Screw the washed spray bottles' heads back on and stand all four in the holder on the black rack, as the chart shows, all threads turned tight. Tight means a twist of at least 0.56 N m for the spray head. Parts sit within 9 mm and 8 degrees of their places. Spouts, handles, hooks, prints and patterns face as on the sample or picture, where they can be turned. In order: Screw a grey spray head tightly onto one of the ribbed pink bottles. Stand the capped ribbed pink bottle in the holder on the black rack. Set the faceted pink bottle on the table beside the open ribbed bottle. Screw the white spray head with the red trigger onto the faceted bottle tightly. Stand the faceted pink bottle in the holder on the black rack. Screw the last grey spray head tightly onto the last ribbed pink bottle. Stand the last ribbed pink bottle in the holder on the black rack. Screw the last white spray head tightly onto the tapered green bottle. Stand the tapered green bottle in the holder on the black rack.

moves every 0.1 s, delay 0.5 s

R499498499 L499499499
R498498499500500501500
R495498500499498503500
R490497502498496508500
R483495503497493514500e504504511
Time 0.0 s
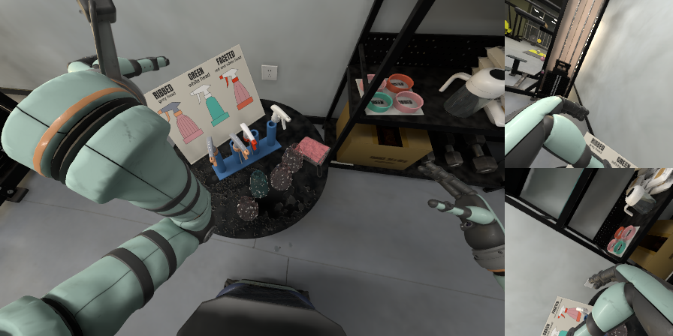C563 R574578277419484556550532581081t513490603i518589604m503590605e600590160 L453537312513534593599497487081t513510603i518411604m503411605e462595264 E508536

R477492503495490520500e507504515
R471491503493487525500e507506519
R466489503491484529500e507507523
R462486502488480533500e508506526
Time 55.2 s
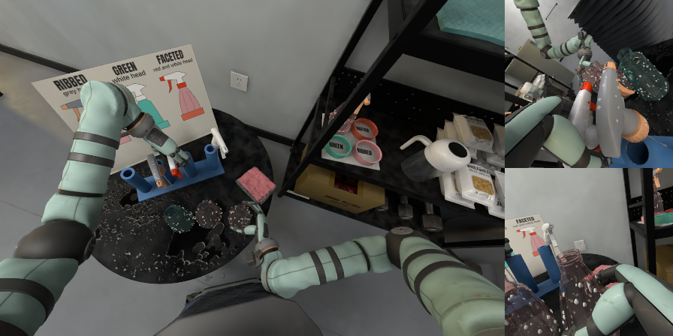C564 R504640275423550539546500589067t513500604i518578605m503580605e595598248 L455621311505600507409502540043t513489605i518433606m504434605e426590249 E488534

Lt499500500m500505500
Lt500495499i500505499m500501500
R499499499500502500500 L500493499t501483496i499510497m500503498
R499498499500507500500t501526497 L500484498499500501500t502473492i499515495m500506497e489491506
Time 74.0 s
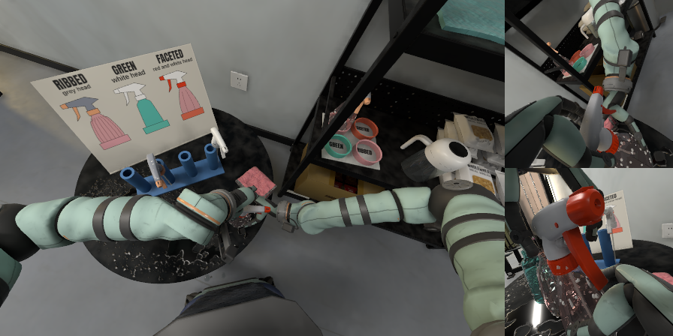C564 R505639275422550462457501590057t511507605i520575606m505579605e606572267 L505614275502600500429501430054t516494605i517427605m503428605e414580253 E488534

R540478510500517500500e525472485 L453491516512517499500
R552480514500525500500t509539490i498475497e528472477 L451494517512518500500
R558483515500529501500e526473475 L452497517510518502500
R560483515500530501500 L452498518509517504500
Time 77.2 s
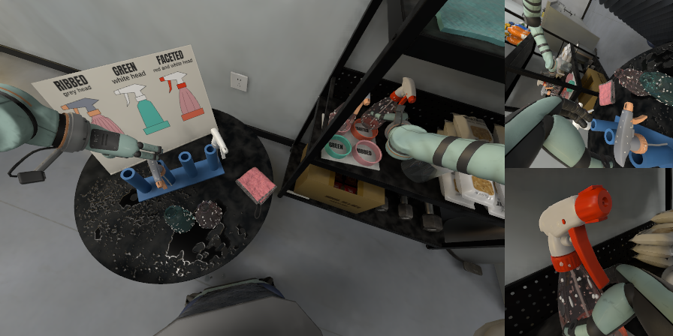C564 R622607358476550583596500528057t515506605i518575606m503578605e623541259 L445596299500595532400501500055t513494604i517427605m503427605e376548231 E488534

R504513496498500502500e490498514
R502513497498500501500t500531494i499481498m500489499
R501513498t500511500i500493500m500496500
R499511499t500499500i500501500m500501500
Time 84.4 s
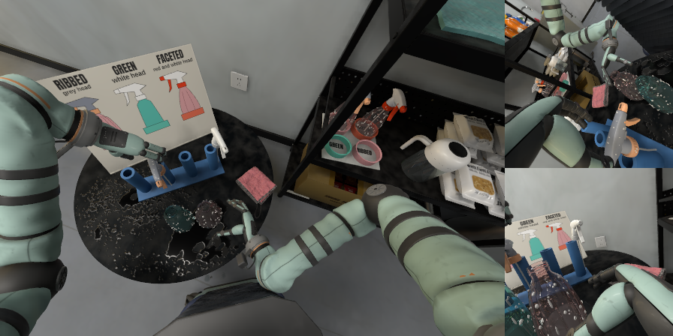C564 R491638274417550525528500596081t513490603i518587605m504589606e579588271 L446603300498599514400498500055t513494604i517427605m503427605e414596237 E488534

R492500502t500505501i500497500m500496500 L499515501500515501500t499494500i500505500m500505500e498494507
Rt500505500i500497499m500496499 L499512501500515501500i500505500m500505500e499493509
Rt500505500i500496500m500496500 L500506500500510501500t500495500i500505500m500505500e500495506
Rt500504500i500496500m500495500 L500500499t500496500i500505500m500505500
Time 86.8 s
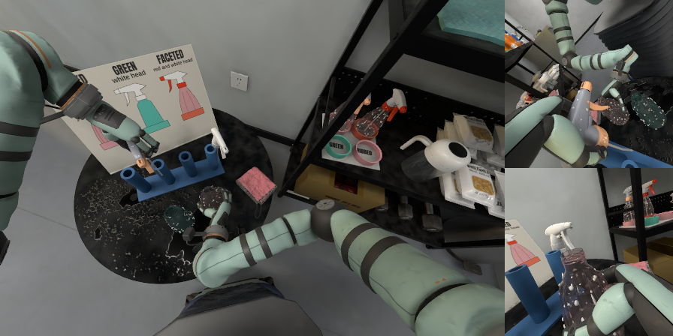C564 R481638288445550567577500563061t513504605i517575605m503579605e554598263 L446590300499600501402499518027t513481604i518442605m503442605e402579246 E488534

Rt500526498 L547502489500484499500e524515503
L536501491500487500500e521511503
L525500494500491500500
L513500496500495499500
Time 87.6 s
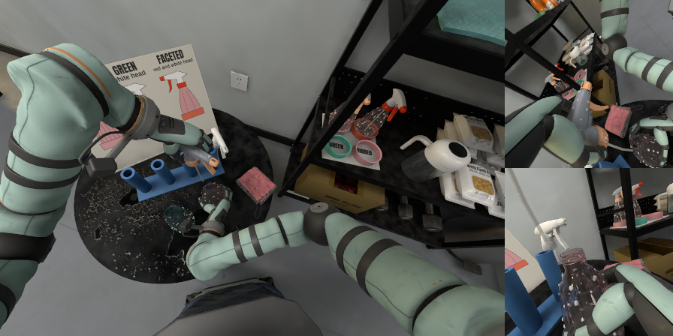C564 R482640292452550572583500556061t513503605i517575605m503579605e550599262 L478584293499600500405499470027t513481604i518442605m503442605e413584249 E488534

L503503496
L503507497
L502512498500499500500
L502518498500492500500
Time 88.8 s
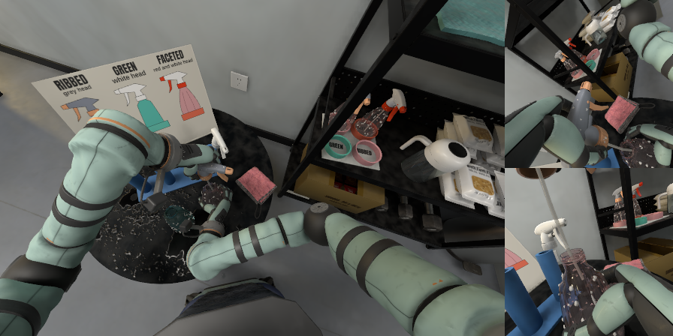C564 R482640292452550572583500556061t513503605i517575605m503579605e550599262 L482601291501600499430500428027t513481604i518442605m503442605e422600236 E488534

L501513500502466501500e526504494
L501511500501481501500e515503495
L501509499500495500500e497500500
L500505499500509500500
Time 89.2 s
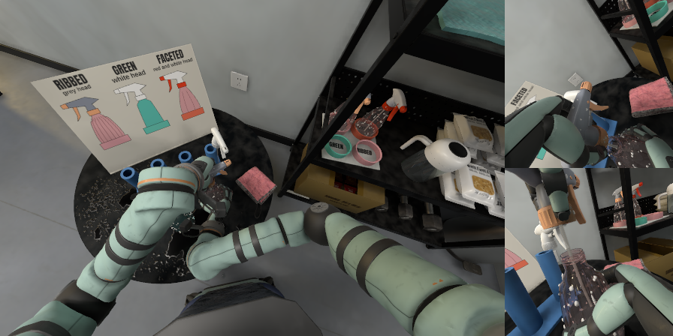C564 R482640292452550572583500556061t513503605i517575605m503579605e550599262 L482612291501600499504499400027t513481604i518442605m503442605e437608226 E488534

L500501499500520500500
L500499499500532500500e455489512
L500499500500542500500t504473491i498518494m501511496
L499499500500547500500
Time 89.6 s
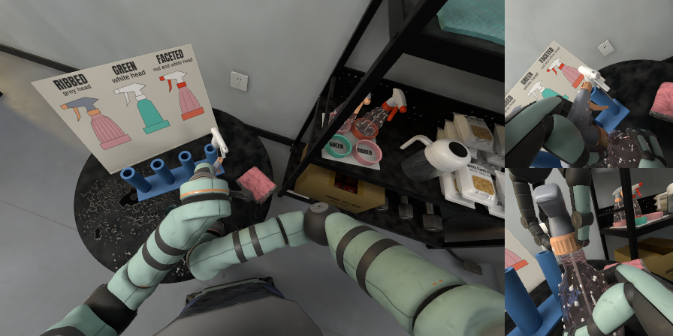C564 R481640292452550572583500556061t513503605i517575605m503579605e550599262 L483617291501600501536501407027t513481604i518442605m503442605e444609224 E488534

L499499499500550500500
L500498499499551499500
R500498499500499500500 L500497500499550499500
R501498499500492500500 L499497500500550499500e483476518
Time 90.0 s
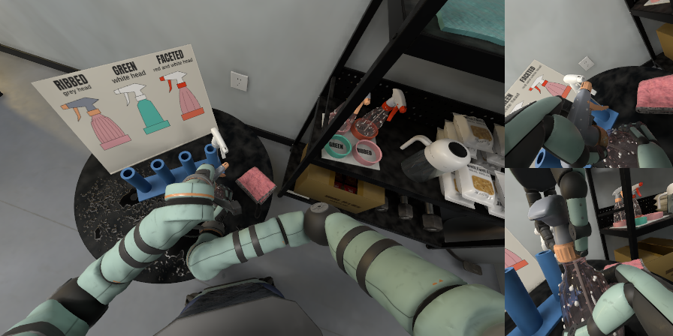C564 R482640292452550572583500556061t513503605i517575605m503579605e550599262 L483618291500600501491501400027t513481604i518442605m503442605e424605229 E488534

R502498500500482500500 L499498500500551499500t500473491i500517495m501509497
R502498501500471500500e537487518 L500501501499552499500e506483524
R502498501500463500500 L501502501499552499500
R503498501500460501500e544469526 L501501500500552500500
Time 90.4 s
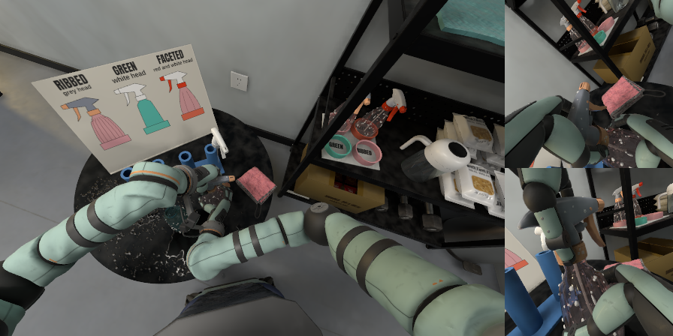C564 R482640292451550571583500556061t513503605i517575605m503579605e550599262 L483619291500600500425500434027t515482604i517442605m504443605e406592236 E488534

R503498501500458501500 L500501500500552500500
R502498501500458500500 L500501500500553500500
R502498500500460500500e522464521 L500501500500552500500
R503498500499467500500 L500500500500542500500
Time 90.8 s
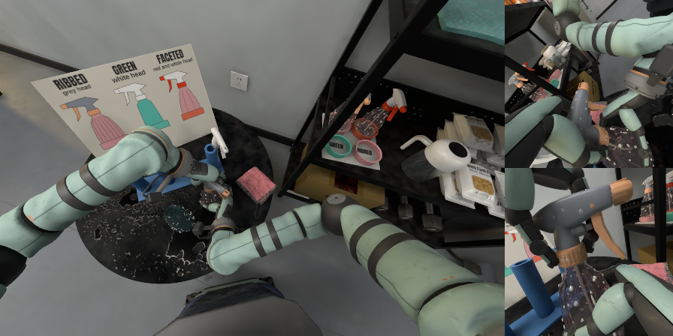C564 R481640292427550547554499584061t513503605i517575605m503579605e565594269 L482620291500600499400500506027t515482604i517442605m504443605e407584246 E488534

R502498500499475499500 L500500501500530500500t498473491i500518494m500509497
R501498499500486499500 L500501500500517500500
hold
L499500500
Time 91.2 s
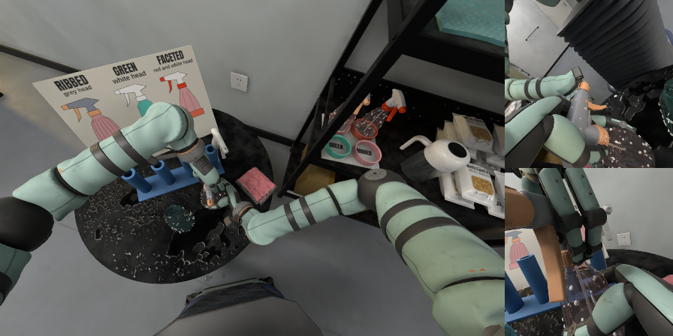C564 R481640291413549497496499600061t513504605i517575605m503579605e578578279 L482620291499600499434500575027t515481604i517442605m504443605e419576259 E488534

R500499499t499524497i500481499m501488499
hold
Rt499519499i500485500m501491500
Rt500506500i500495500m500497500 L499499500
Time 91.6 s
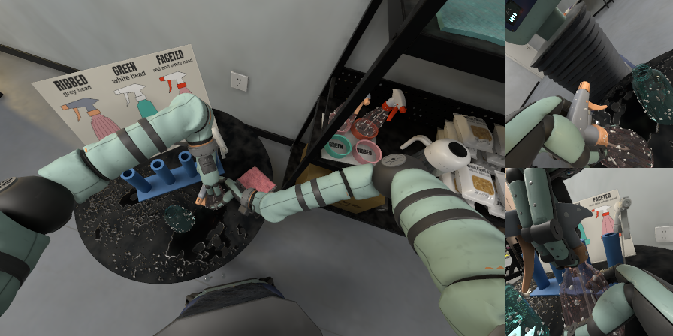C564 R481640290416550477473500596061t513504605i517576605m503580605e581574281 L483620291499600499457500590027t513481604i518442605m504442605e425573263 E488534

Rt500499500i500501500m499500500 L499497500
Rt500499500i499501500m499501500
Rt499499500i499501500m500501500 L500497500
Rt499499500i499501500m500501500 L500496499
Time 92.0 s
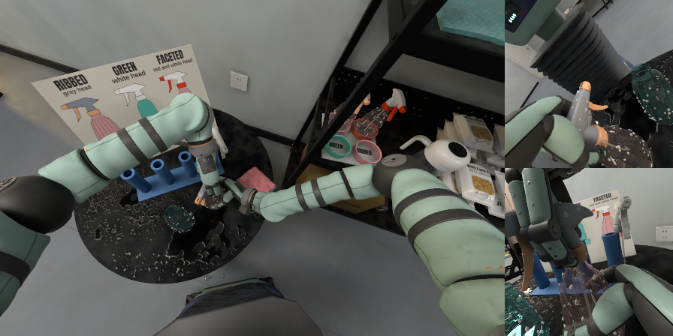C564 R481640290416550477473500596061t513504605i518575605m504580605e581574281 L483620291499600499457500591027t512481604i518442605m504442605e425572263 E488534

Rt499494500i500505500m500504500 L500496499
Rt498487498i500509499m500511498 L500496499
Rt498483495i500516495m500514496 L500495499500498500500
R499498499500504500500t499489496i500512496m500508497 L500496499500490500500t504473491m500511496
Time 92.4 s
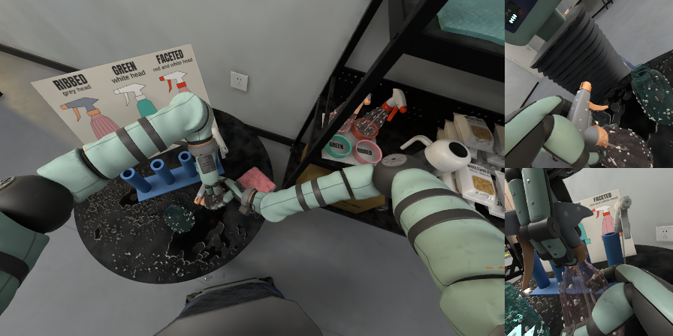C564 R481640290416550477473500596067t515501605i517579605m503583605e581574281 L482620291499600499458500591027t512481604i518442605m504442605e425572262 E488534

R499498498500509500500t500496498i500505498m500501500 L500498499500479500500
R499498498500515500500i500499500m500498501 L500499498500465500500e479517482
R499499498500519500500 L499498499501455500500
R499499497500520500500 L499498499501451499500
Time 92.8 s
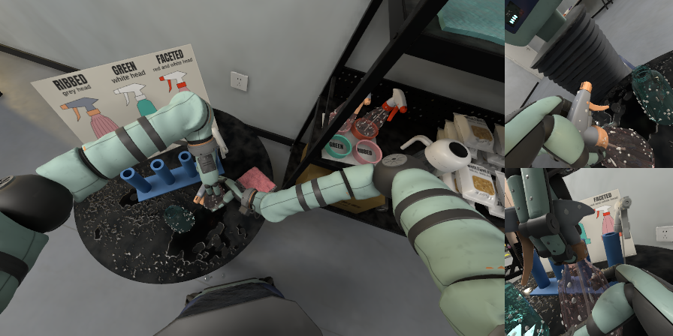C564 R481640290417550476473500596081t513489603i517590604m503593603e581574280 L482619291499600499456500590027t511481604i518442605m504441606e424572262 E488534

R500498498501520500500 L499498499500450499500
R500499498501520500500 L500499499500450499500e478517471
R499499498500521500500 L500499498500450500500
R499499498500521500500e482518489 L500498498500450500500e490516475
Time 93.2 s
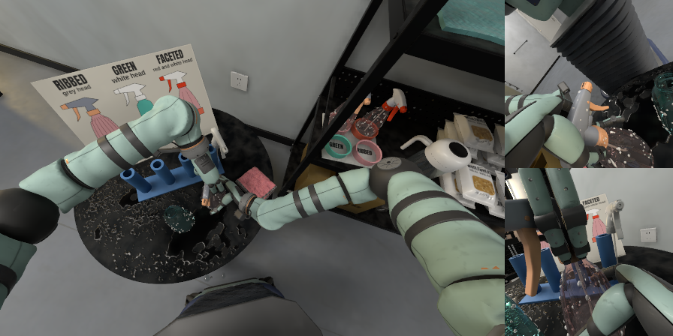C564 R481640290413550494493500600081t513485601i517594602m503594603e579577279 L483619291499600499419499558027t512481604i518442605m503442605e415577255 E488534

R499498498500520500500 L501498499501450500500
R499498499500521500500 L501498499501450500500e508521481
R500499499500521500500 L501499498501451500500
R500499499500520500500 L501499499501451500500
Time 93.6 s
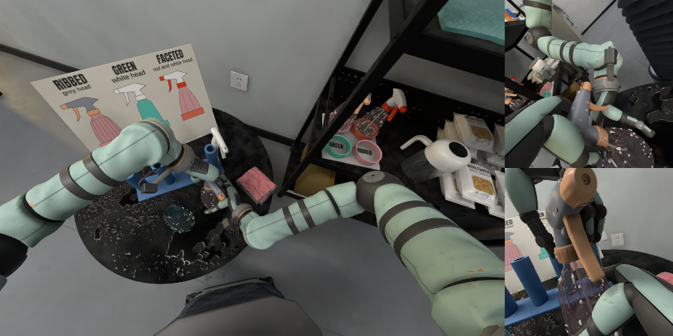C564 R481640290415550518520500598081t513485601i517594602m503594603e576583275 L482619291500600499400500495027t512481604i518442605m503442605e406582246 E488534

R499499498500520500500 L501498499500450500500
R499498499501521500500e472510489 L502498499500450500500e555533486
R499498499501520500500 L502498499501451501500
R499498499500516500500 L501498499501460502500
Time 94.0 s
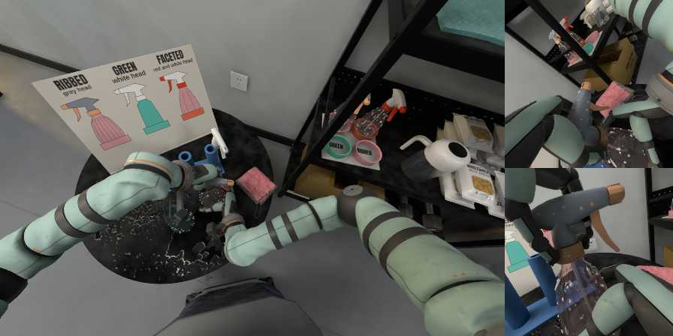C564 R481640291427550546553500585081t513485601i517594602m503594603e566593269 L482619291501600500439500421027t512481604i518442605m503442605e407593235 E488534

R500498499500512500500t500502502i501497502m500497502 L501498498500472502500
Rt500508503i500492504m500491502 L501501498500485501500
R500498499500502500500t500513503i500487503m500488501 L501503499e502499502
R500498499t500513502i500487502m500489501
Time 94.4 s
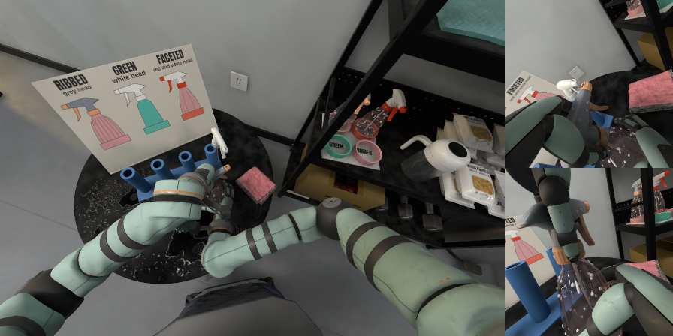C564 R481640291444550566576500565081t513485601i517594602m503594603e554598263 L483619291502600501510500401027t512481604i518442605m503442605e429606228 E488534

Rt500512501i500490500m500489500
Rt500495499i500499500m500498500 Lt504473491
Rt499489496i500496501m500495500
Rt499499500i500489502m500492501
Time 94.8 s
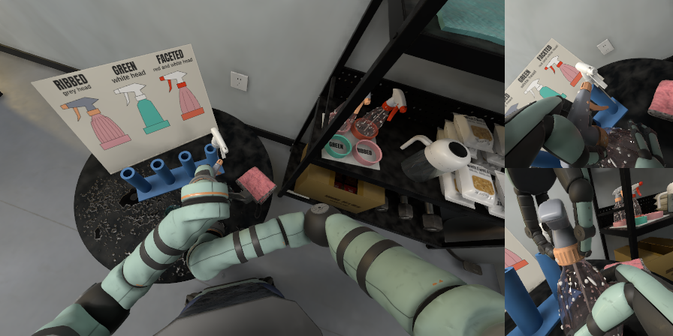C564 R481640292452550572583500556081t513491604i518586605m503586605e550599261 L483620291501600501536501407027t512481604i518442605m503442605e440609224 E488534

R500498499500499500500t501512502i500483501m500490500 L500499499500502501500
R500498499500495500500m500492500 L501499499500511501500
R500498499500491500500t501518503i499477496m500482498 L501499500500522500500
R500498500500486500500t499525503i499477495m500482498e518494510 L500500500500535500500e444480519
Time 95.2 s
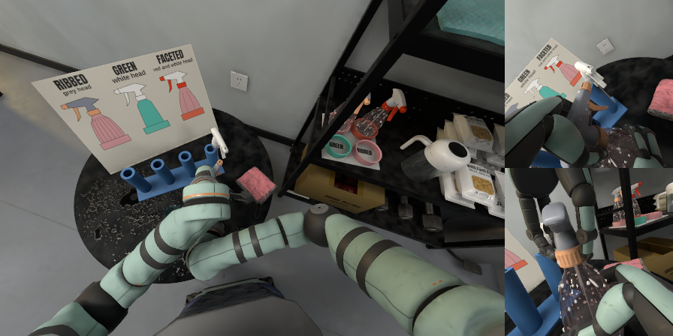C564 R482640292452550572583500556076t513492603i518579605m503583605e550599261 L483620291501600501536501407027t513481604i518442605m503442605e440609225 E488534

R500498500500481500500t498526503 L500500499500545500500
R501499499500479500500t497528503 L499501499499550500500
R502499499500479500500t497526502 L499501500499551499500
R502499500500480500500e523485515 L499501500500551499500t499473490
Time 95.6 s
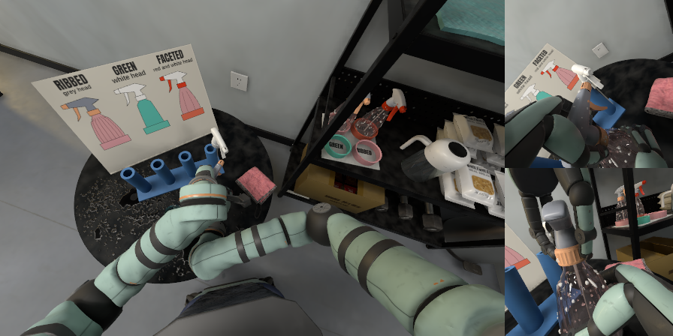C564 R481640292447550568579500561067t515494604i518571606m503576605e553599262 L483620291500600501520501402026t515482604i518443605m503443605e433607227 E488534

R502499500500480500500 L499500500501551499500
R501498501500479500500 L499500501500551499500e487475517
R501498501500479500500 L499500501500550499500
R502498500500479501500 L500500501501550499500
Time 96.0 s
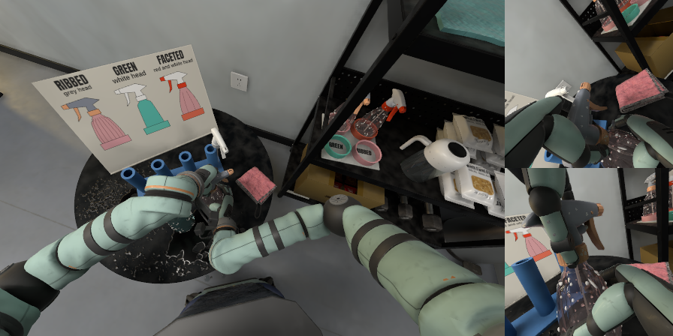C564 R481640292429550550558500582064t514495605i517569605m503574605e564595268 L483620291500600499450499413026t516482604i518443605m503443605e408594236 E488534

R502498500500479501500 L500500501501551500500t498473491e518489525
R501498500500479500500 L499500501501551500500
R501498500500479500500e508479512 L499500501501551500500
R501498500500479500500 L500500501501551500500
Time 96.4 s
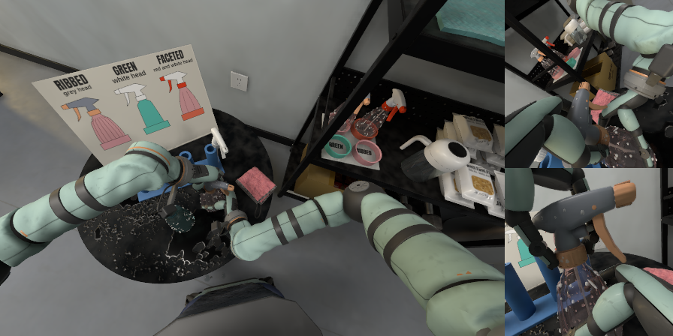C564 R481640291418550526530499595063t512496605i517569605m503574605e573587274 L483620290500600498404500472026t516482604i518442605m504443605e402582243 E488534

R501498500500480500500t500517502i500485498m501489499 L500500501501549500500t497474492i498519494
R501498499499484500500t500506501i500495500m500496500 L499500501501540501500
R500498499500488500500t500499500i500501500m500500501 L499499501502529501500
R499498499500493500500t500498500m499500500 L499499501502516501500
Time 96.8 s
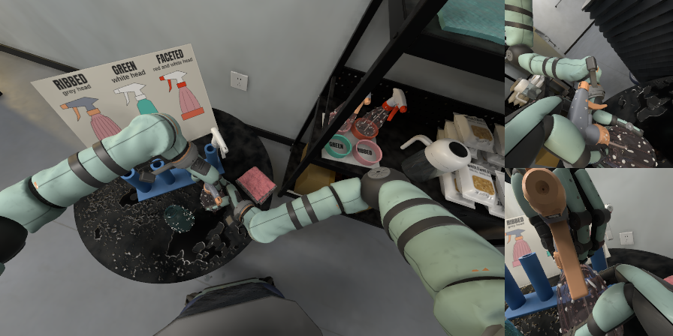C564 R481640291413550499499499600063t512496605i517570605m503574605e578579278 L482620290500600498412501547026t516481604i519441605m503442605e411576254 E488534

Rt500498500i500499500m500499500 L499498500t497475491m501511496
Rt500499500i500499500m500499500
Rt500497499i500504500m500504500 L500497500
Rt500490495i500516498m500513499 L500496500
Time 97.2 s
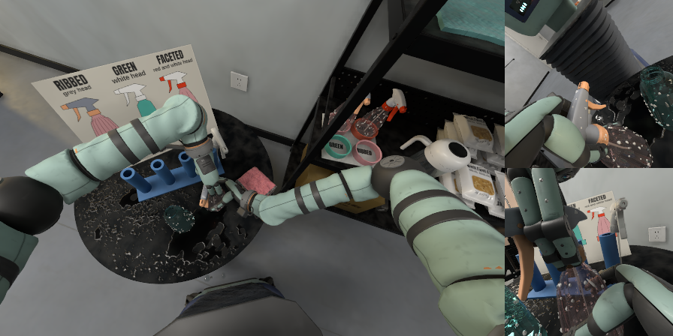C564 R481640290416550480477500597066t512496605i517572605m503577606e580575280 L482620291500600498450502586027t515480604i517441605m503442605e421572262 E488534

Rt499485492i500522495m501518496 L500496500501499500500
R499498498501504500500t500491495i500520493m501513496 L500496499501490499500
R499498499501509500500t500498499i500506497m501504498 L500497499500478500500
R499498498500515500500t503503502i500498501m500498500 L499498499500465500500
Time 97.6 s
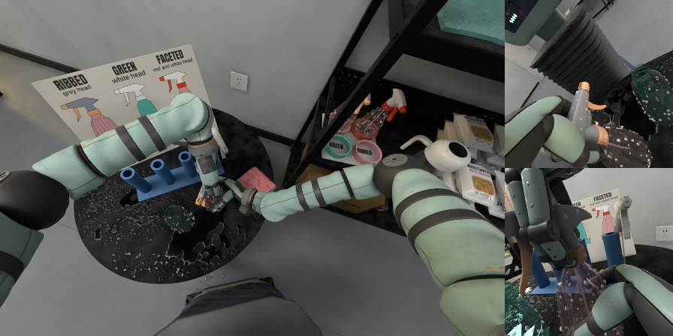C564 R482640290417550476473500596075t513491604i517577605m503581606e581574280 L482620291499600499457501590027t514481604i517441605m504442605e424570263 E488534

R499499498500519500500t501505503i500495502 L499498499501455500500
R499499498500520500500 L499499498501451500500t504473491i500516494
R500498498500520500500t499503501 L499499499500450499500
R500498498501521500500 L500498499500450499500e476515472
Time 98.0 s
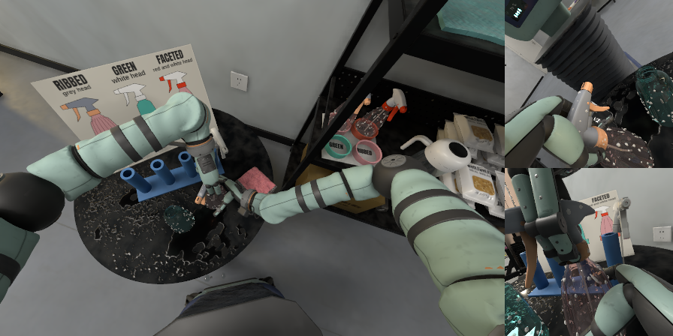C564 R481640290415550482479500598081t512480598i518599600m504597602e580575280 L482619291499600499443500582027t510482604i517443605m504442605e420571262 E488534

R499499498501521500500 L500498498500450500500
R499499498500520500500e482519489 L500498498501450500500
R499499498500520500500 L501499498501450499500t505473491e496518480
R499499499500521500500 L501499499501451499500
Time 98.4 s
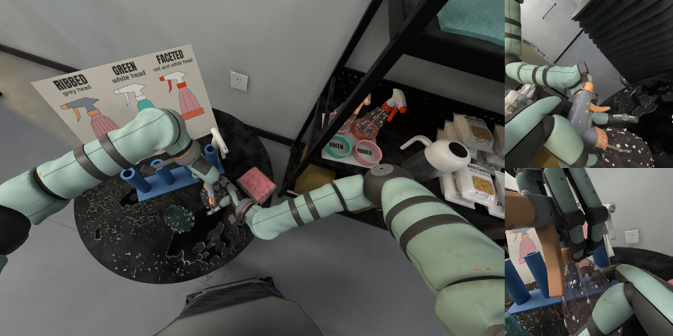C564 R481640290414550507509500600081t513484601i517594602m504594603e578581277 L482619291499600499403500524027t509482604i518443605m504442605e406576251 E488534

R500498499500521500500 L501498499501451500500
R500498499501521500500 L501498499500450500500t505473491e528531488
R499499498501520500500 L501498499500449500500
R499499498500520500500e472509488 L501498500501449501500
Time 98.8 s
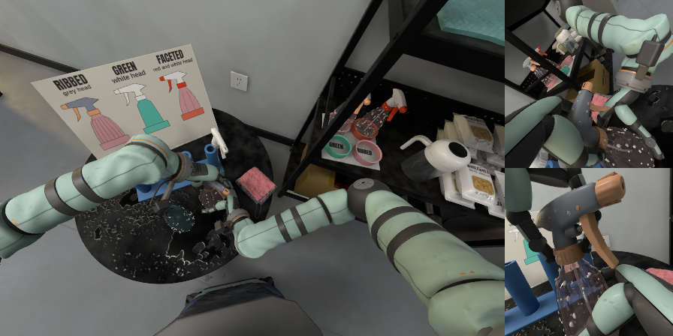C564 R481640291420550534539500592081t513485601i517594602m504594603e571590272 L482619291500600499414500449027t510482604i518443605m504442605e400582241 E488534

R499498499500520500500 L501498499501452502500
R499498499500516500500 L501498498500461502500
R500498499500512500500t500502501i500496502m500497501 L501499498500472501500
Rt500507503i500491503m500492502 L501501499500485501500t505472491m500510497
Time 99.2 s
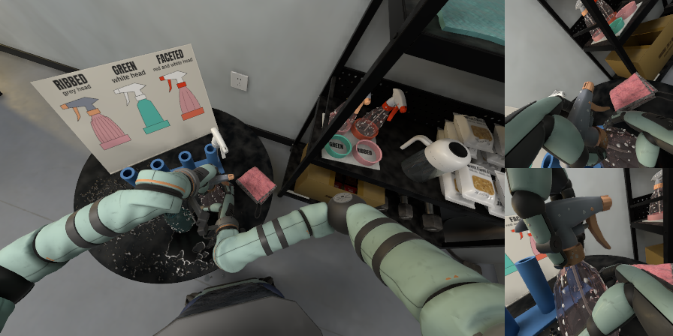C564 R481640291435550557566500576081t513485601i518594602m504594603e561597265 L483619291502600500473500404027t511482604i518443605m504442605e411595236 E488534

R500498500500502500500t500511503i500487503m500488502 L501503499
Rt500510503m500490502 L501502499
R500498499t500507501i500492501m500490501
Ri500490500m500499500 L500499499500500501500
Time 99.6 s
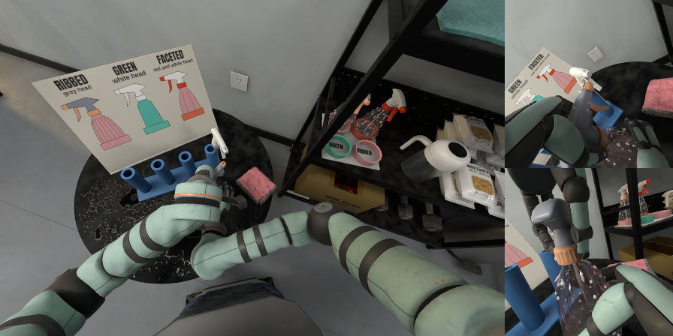C564 R481640292451550571582500557081t513486601i517593602m504594603e551599261 L482619291502600501532500405027t512482604i518443605m504442605e434607229 E488534

Rt500500499i500488500
Rt500504501i500499500m500498500
Rt500518502i500493501m500494501 Lt503468488i499519493m501511496
Rt501533499i499483500m500489500 Lt504462483i499524491m501513495
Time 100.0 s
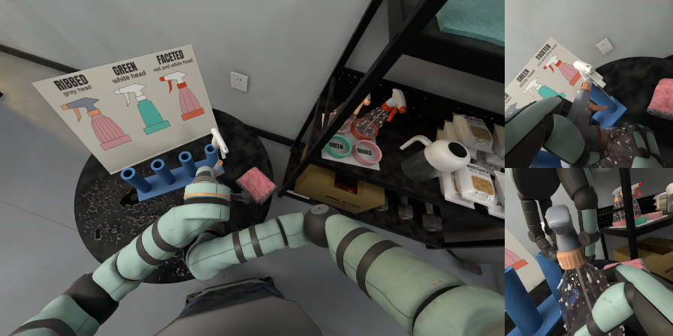C564 R481640292452550572583500556074t513496604i517581605m504584605e550599261 L483621291501600501536500407027t514482604i518443605m504442605e436607228 E488534

R500498499501499500500t502544494i499473498m500485499 L501499500501502500500t504461482i499524490m501514494
R501498500501493500500i499473497m500484499 L500499499500512500500i498524490
R501498500500485500500t501540492i500472496m500483498 L500499499500524500500i495524489e459484516
R502498501500477500500t501538492i500472496e530490517 L501499500500539500500i491525489
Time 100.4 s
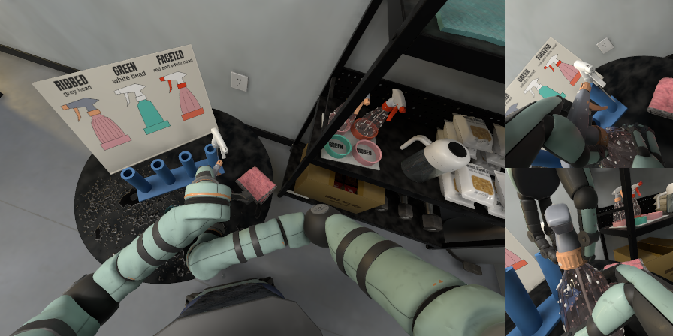C564 R481640292452550572583500556069t513498605i518577605m504582605e550599261 L482621291500600501536500407027t514482604i518443605m504443605e436607228 E488534

R502498501500471500500 L500499499500551500500
R502498500500468500500 L499499499499555500500t507462482i497524489
R502498500500467500500e535473523 L499500499499556500500
R502498501500466501500 L499500499500557499500i499524490
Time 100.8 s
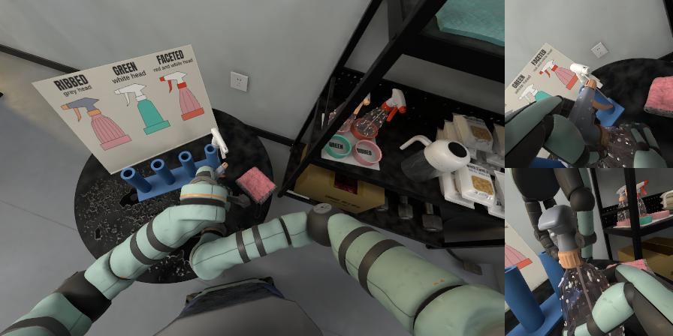C564 R481640292447550568579500562061t514504605i517575605m503580605e552599262 L483621291500600501524501403024t512481604i527446604m506442605e432606229 E488534

R503498502500466500500 L498500500500556499500i503523491m500512495e483469515
R503498502499467500500 L498500501500556500500
R503498502499468500500 L499499501500554499500t498462482i502524491m501511496e510484522
R503498501500473500500 L500499500500544499500
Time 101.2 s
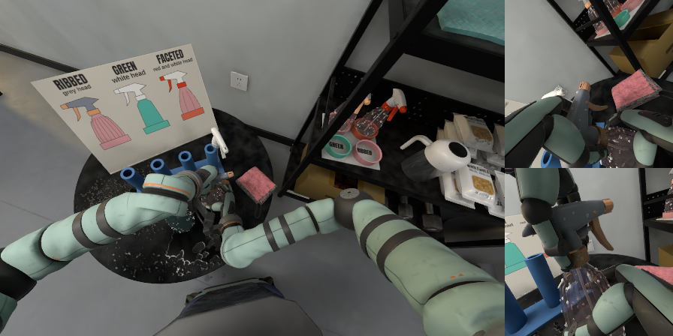C564 R481640291420550534539499592060t513504605i518573605m503579605e570590272 L483621291500600500442499419026t517481604i514443605m504444605e403587240 E488534

R503498501499480499500 L501499499501533499500t492462482i500524490
R502498500499488499500 L500499498501520500500
Rt497539492i500475497m501488501 Lt486463483i503524491m500508497
Lt484463483m501509496
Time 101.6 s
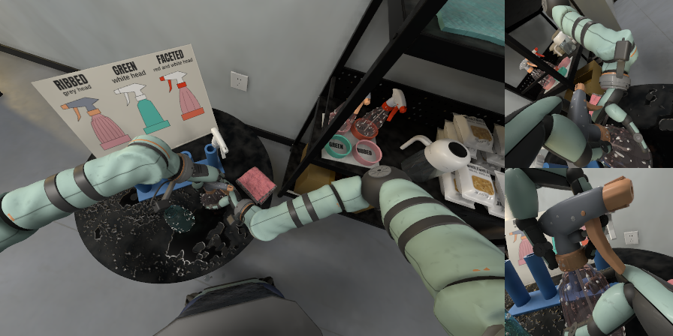C564 R481640290413549493491499600060t512504605i518573605m504579605e579578279 L482621291500600499401500488024t523481604i517443605m504446604e401575248 E488534

Rt494539492
R500497500 L500500498503506501500t489468488i501519494m501507498
Rt492538492m502487500 L500500498503501501500t496490498i499507498m500502499
L499500497502495501500t500500499i499500500m499500500
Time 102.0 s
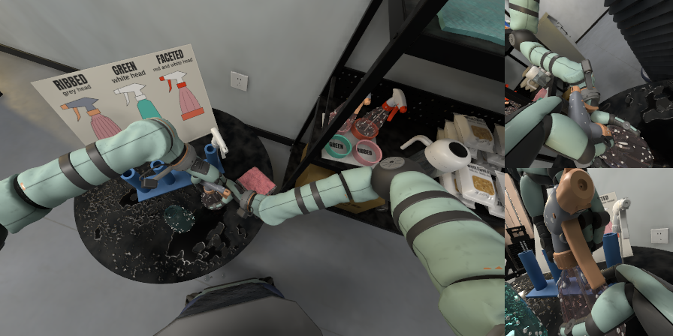C564 R481640290416551482477498597059t519504605i517573605m503578604e581575280 L483621291501600497401501514022t527479603i513443604m503447604e404574251 E488534

L499500497502486501500t500501500i499499500m499499500
Rt493538492 L499500498502478501500t499501500i500499500m500498500
L500500498502474500500t498502500i500498500m500497500
L500500498501473500500t497506500i500495500m500493500
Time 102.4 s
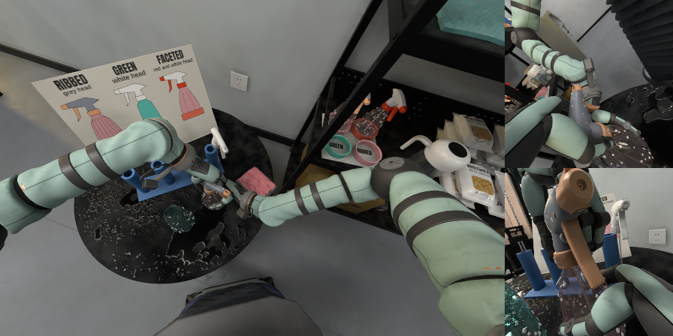C564 R481641290416551482478498598059t518504605i517574605m503578605e581575280 L483621291501600497400501509024t528480603i516442605m504446604e403574251 E488534

L500499499501477500500t492510501i501487500m501486500
L500497499501483500500t490511501i502484500m501482500
L500490499500491500500t490508501i502491500m500489500
L501480499t493504500i501499500m500496500
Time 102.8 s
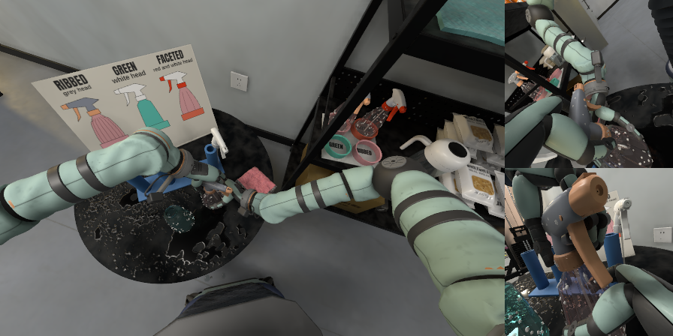C564 R481640290416550477474500597059t513505605i518574605m505579605e581574280 L482621291501600499403500475028t528482603i515439605m503443604e399575246 E488534

L501469499t495501500i501503500
R501498500t499537492i499473496m500485498 L500461500
R505492500 L500459503502501500500
R510484501501501500500 L500461509504502499500
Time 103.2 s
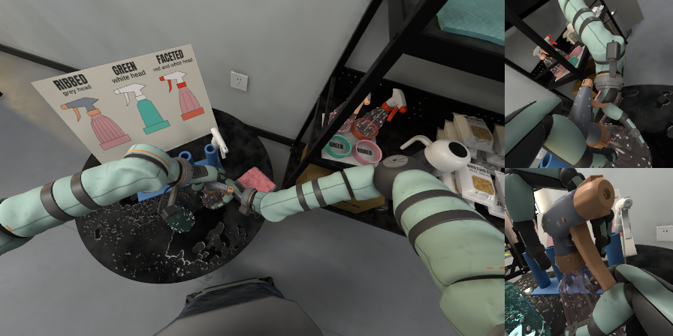C564 R481640290417550476473500596059t512505605i518574605m505579605e582574280 L482619291501600500413500451055t518493604i517424605m504427605e398577244 E488534

R518478502501503500500t504537493 L501469521509504497500
R527476503500505500500 L500479532514505496500
R538479504500510500500t507537493m499484498e530481494 L500488539516506497500e509510503
R549483504500515500500e535483487 L500495542515506498500
